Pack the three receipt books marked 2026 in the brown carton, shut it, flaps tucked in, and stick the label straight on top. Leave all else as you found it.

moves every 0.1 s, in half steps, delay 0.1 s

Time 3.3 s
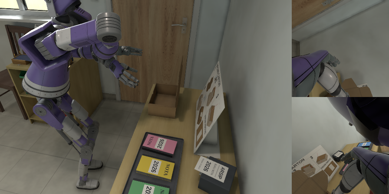C534 R489623478587548505507498400096t515488623i521606624m504606625r487607622e465556452 L483631579569487429429474435096t515512623i521394624m504394625r487393622e359641606

hold
B501498499
B503492498
B506483496
B509476494
B511471493
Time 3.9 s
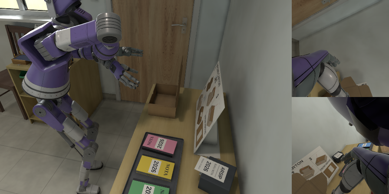C534 R490623473588548504506498400096t515488623i521606624m504606625r487607622e466556448 L485631574569487429428474436096t515512623i521394624m504394625r487393622e360641602

B512469492
B512469492
B511473493
B509477494
B505485496
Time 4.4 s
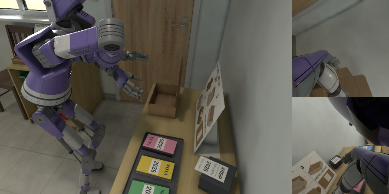C534 R495624453588548502503499400096t515488623i521606624m504606625r487607622e471556430 L493631554567487427426474438096t515512623i521394624m504394625r487393622e369641587

B502493498
hold
hold
hold
hold
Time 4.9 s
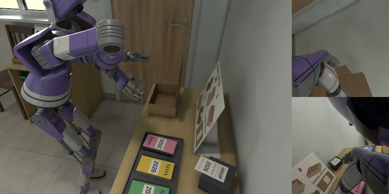C534 R496623451588548502503498400096t515488623i521606624m504606625r487607622e471556426 L494631552566487426426474438096t515512623i521394624m504394625r487393622e371641583

hold
hold
hold
hold
Ri501500500r500495501
Rm501500500r500472499
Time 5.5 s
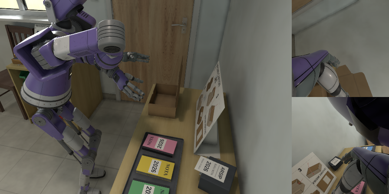C534 R496623450588548502503498400096t515488623i521606624m504606625r487607622e471556426 L494631552566487426426474438096t515512623i521394624m504394625r487393622e371641583

Ri502500500m502500500r501441477
Rr502443452
Rr504470449
hold
Rr500499492
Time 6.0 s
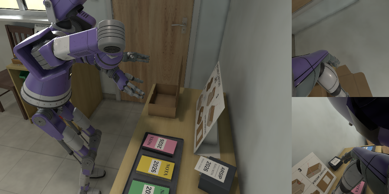C534 R496623450588548502503498400096t515488623i523605624m506606625r490540577e471556426 L494631552566487426426474438096t515512623i521394624m504394625r487393622e371641583

Rr500500497
hold
R502508497506506502500
R504526491515518506500
R504546483527532510500e500528476
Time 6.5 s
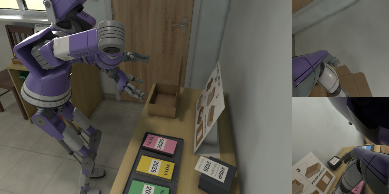C534 R496625450587549500500502400096t515488623i523606624m506606625r490540566e471556425 L494631552566487426426474438096t515512623i521394624m504394625r487393622e371641583

R503564478540548513500e498534464
R502578477552564517500e494544454
R495592479562580520500e490554446
R489598485570598518500e483562441
R487598491573614518500e475568435
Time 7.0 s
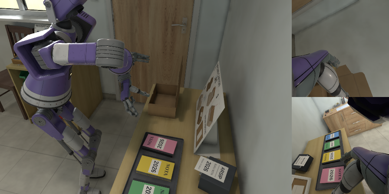C534 R495645444573565479444539427096t515488623i523606624m506606625r490540566e470567415 L494631552566487426426474438096t515512623i521394624m504394625r487393622e371642583

R491590499576626517500e464568430
R503576502574634513500e456564431
R522558501571642511500e447560433
R544540490563642511500e444552438
R562526468556638508500
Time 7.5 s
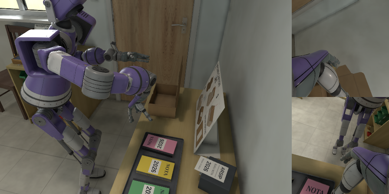C534 R495667443525592470426538555096t515488623i523606624m506606625r490540566e461584398 L494631552566487426426474438096t515512623i521394624m504394625r487393622e371641583

R573514446548628505500
R574504427539616503500
R566500417533600502500
R553498422524578500500
R535496441516552499500
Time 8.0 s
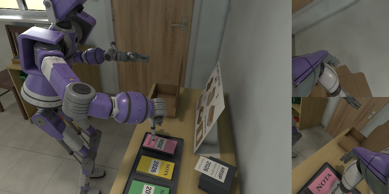C534 R512669427500600496518504598096t515488623i523606624m506606625r490540566e446594386 L494631551566487426426474438096t515512623i521394624m504394625r487393622e371641583

R520498465508530499500
R507500487
hold
hold
hold
R503528500498498499500t500501500i500498501m500499500
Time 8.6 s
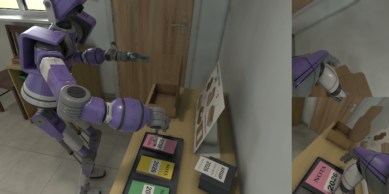C534 R516669421500600502537498593096t515488623i523606624m506606625r490540566e443595383 L494631552566487426426474438096t515512623i521394624m504394625r487393622e371641583

R507554500498496499500t500503501i500497501m500498500e519522518
R507560500t500509503i500494502m500496501r500500498e521526522
R506550499t500501500i501500500m500499500r500500501e514526518
R500544500r500500501e510524514
R499538502t500496499i500502499
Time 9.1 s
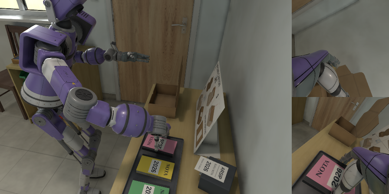C534 R517680421501600501535499594094t515494625i524602626m506603626r490540565e446600387 L494631552566487426426474438096t515512623i521394624m504394625r487393622e371641583

R500520500
R500508500
hold
Ri500505499
hold
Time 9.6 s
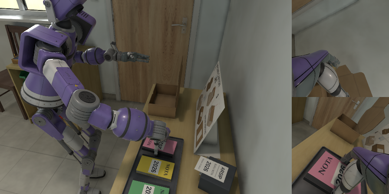C534 R517685421501600501535499594096t515489623i523600626m506604625r490540566e447603389 L494631552566487426426474438096t515512623i521394624m504394625r487393622e371641583

Rt500502500i500501499m500497500
Rt500507501i500492500m500492500
Rt500512501i500487501m500488500
Rt500503500i500492500m500494500
Rt500513502i500496501r500500499
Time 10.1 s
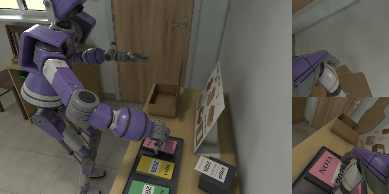C534 R517685421501600501535499594089t515494624i523597625m506598625r490540566e447603389 L494631552566487426426474438096t515512623i521394624m504394625r487393622e371641583

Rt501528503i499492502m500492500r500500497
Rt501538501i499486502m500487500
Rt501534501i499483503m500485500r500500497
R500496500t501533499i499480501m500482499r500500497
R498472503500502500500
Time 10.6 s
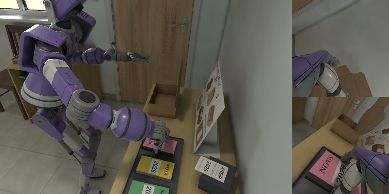C534 R517685421501600501535499594086t515497625i523599625m506599625r490540563e447603389 L494631552566487426426474438096t515512623i521394624m504394625r487393622e371641583

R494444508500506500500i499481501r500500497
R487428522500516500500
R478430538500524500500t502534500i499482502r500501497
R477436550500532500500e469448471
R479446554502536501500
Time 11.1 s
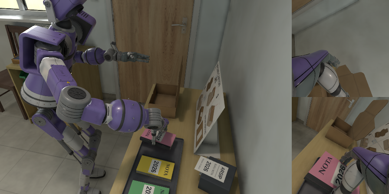C534 R514672426501600500545499589086t515496624i523597625m506598625r490541559e441595383 L494631551566487426426474438096t515512623i521394624m504394625r487393622e371641583

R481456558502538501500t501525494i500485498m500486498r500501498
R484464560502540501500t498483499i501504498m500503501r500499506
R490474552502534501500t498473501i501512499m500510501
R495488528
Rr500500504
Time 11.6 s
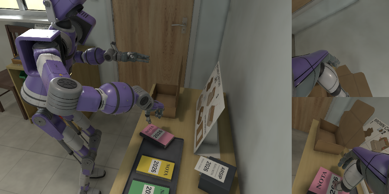C534 R510661440501600500572499570053t515515625i523584626m506584625r490540562e439585380 L494631552566487426426474438096t515512623i521394624m504394625r487393622e371641583

hold
R500500500
R501508498500498500500t500494500i500506500m500506501
R506518495500496500500t500488500i500511500m500512501
R509524491500494500500t500485499i500512500m500516500
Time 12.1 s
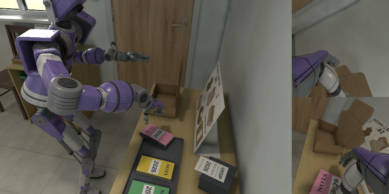C534 R509661441501600501573499569073t515503625i524591626m506590625r490540566e439585380 L494631552566487426426474438096t515512623i521394624m504394625r487393622e371641583

R509526491500492500500i500508499
R509526491500492500500i500505499
R509526491501494498500i500503499
R509524491501494498500
R507526490500494500500
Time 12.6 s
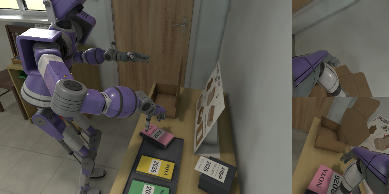C534 R512668439501600501568498573096t515488623i524606624m506606625r490540566e441589382 L494631552566487426426474438096t515512623i521394624m504394625r487393622e371641583

R509524491500492500500
R509526491500492500500
R509526491500494500500
R507526490500494500500
R505526493
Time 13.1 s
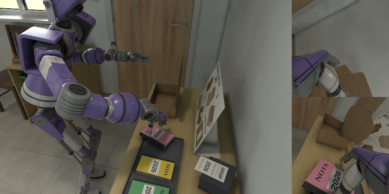C534 R514675437501600501563498578096t515488623i524603625m506606625r490540566e443593384 L494631552566487426426474438096t515512623i521394624m504394625r487393622e371641583

R502530497500498500500e509510509
R500528500
R500526500
R500522500
R500516500
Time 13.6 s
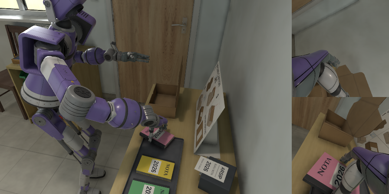C534 R515682436501600501561498579096t515488623i524603625m506606625r490540566e445597386 L494631552566487426426474438096t515512623i521394624m504394625r487393622e371641583

R500510500
hold
hold
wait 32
Rt500511502i500495501m500495500
Rt500516502i500489501m500489500
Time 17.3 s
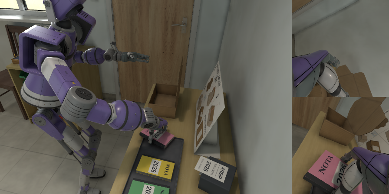C534 R515684436501600501562498579096t515488623i524604625m506606625r490540566e445598386 L494631552566487426426474438096t515512623i521394624m504394625r487393622e371641583

Rt500503501i500495501m500488500
Ri500503499m500489500
Rt501517502i500498501m500496500r500500499
Rt501535501i499489502m500492500r500500497
Rt501544498i499482503m500485499
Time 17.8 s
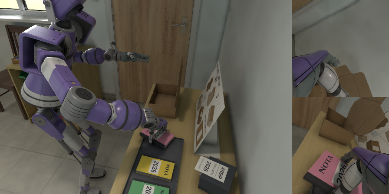C534 R515684436501600501562498579092t515493624i524601626m506597625r490540566e445598386 L494631552566487426426474438096t515512623i521394624m504394625r487393622e371641583

Rt501538498i499481503m500480499r500500497
Ri499480503r500500497
hold
R499486502r500501497
R498460503500502500500
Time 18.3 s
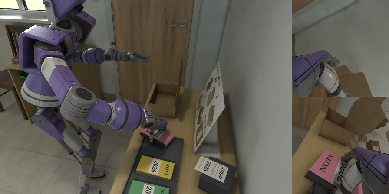C534 R515684436501600502562498579087t515498625i524601626m506599625r490540561e445598386 L494631552566487426426474438096t515512623i521394624m504394625r487393622e371641583

R495436511500510500500
R487428522500520500500i499481503r500501497
R483432534500528500500
R483438542500532500500
R485446548499534502500
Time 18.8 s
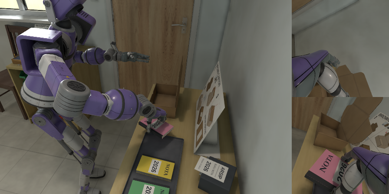C534 R512670440502600501571498570087t515498625i524601626m506599625r490542556e442588382 L494631552566487426426474438096t515512623i521394624m504394625r487393622e371641583

R491452557502540501500
R500460569500544500500e532504520
R507472579501544498500e552506537
R514482586501544498500
R520488593500542500500
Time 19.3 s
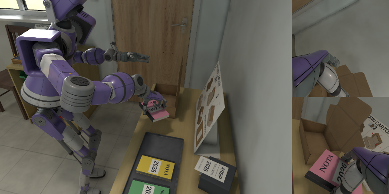C534 R511658457502600500592498540087t515498625i524601626m506599625r490542556e448587386 L494631551566487426426474438096t515512623i521394624m504394625r487393622e371641583

R522494604502540501500
R527498610500540500500e583522611
R531502611500540500500e575520625
R533504612500540500500e562520633
R533504612501538498500e549520638
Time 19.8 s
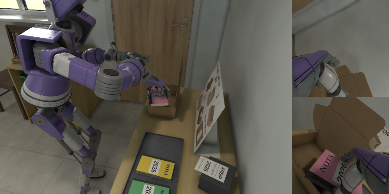C534 R518657484501600500600499503087t515498625i524601626m506599625r490542556e469593412 L494631552566487426426474438096t515512623i521394624m504394625r487393622e371641583

R530504613501538498500e534518645
R522502590500530500500
R512498545498514499500
hold
R501498496501500498500
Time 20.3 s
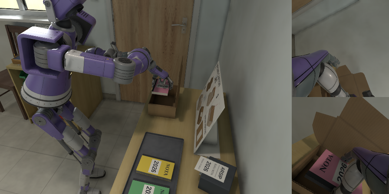C534 R524658508501600499597498475087t515498625i524601626m506599625r490542556e477597443 L494631552566487426426474438096t515512623i521394624m504394625r487393622e371641583

R500500497
hold
R508512499
R522536493500498500500
R527556493
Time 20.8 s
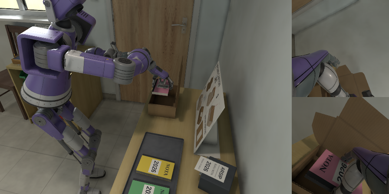C534 R525659508502600499597498475087t515498625i524601626m506599625r490542556e477598443 L494631552566487426426474438096t515512623i521394624m504394625r487393622e371641583

R523562495
R514564498e492528514
R508566499e492530514
R504562498e492530514
R501552498
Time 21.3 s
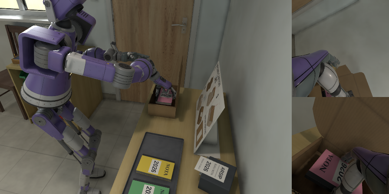C534 R530675506502600499597498476087t515498625i524601626m506599625r490542556e475606446 L494631552566487426426474438096t515512623i521394624m504394625r487393622e371641583

R502540501t503537498i498481503r500501500
R500534500
R500520500
R500510500
hold
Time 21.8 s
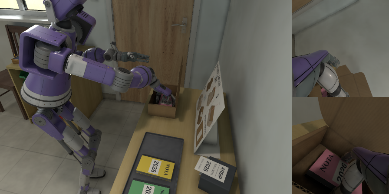C534 R531686506502600499597498476087t516498625i524601626m506599625r490543556e473612449 L494631552566487426426474438096t515512623i521394624m504394625r487393622e371641583

hold
R500502500t500519501i500491502m500490500
Rt500499500i500499500m500499500
Ri500501500m500501500
Rt500499500i500502500m500502500
Rt500500501m500503500
Rt500499500i500501499m500503500
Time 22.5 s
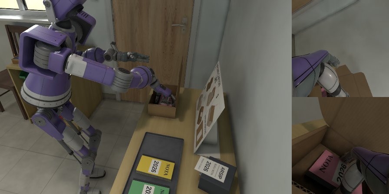C534 R531686506502600500597498476092t515495624i524603625m506600625r490543556e473612449 L494631552566487426426474438096t515512623i521394624m504394625r487393622e371641583

Rt500493498i500502499m500506500r500498504
Rt500492498i500503499m500504500r500499505
Rt500493498i500504499r500499505
Rt500498499i500504498r500499505
Rt500501500i500501499r500499505
